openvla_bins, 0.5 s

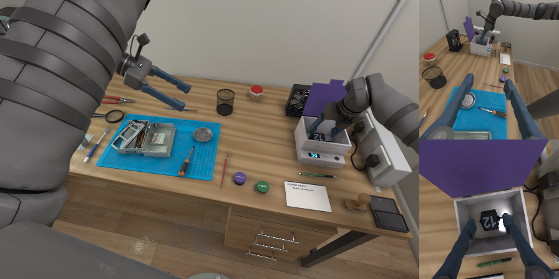R 429 -35 751, 7 36 93, 98 14 -13, 63. L -83 -132 608, 85 42 31, -13 75 -65, 72. Camera 643, 0 -65 -76

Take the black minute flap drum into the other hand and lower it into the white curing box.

127 88 74 128 128 128 129 128 128 128 128 128 128 148
